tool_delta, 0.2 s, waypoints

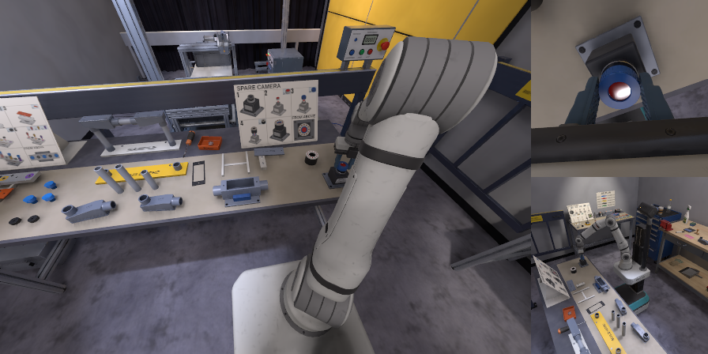R 316 505 520, 0 100 1, 98 0 -18, 41. Base. Head -10 48. Camera 597, 0 74 67, 100 0 0

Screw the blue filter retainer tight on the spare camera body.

R500500499500500502490 B500500500
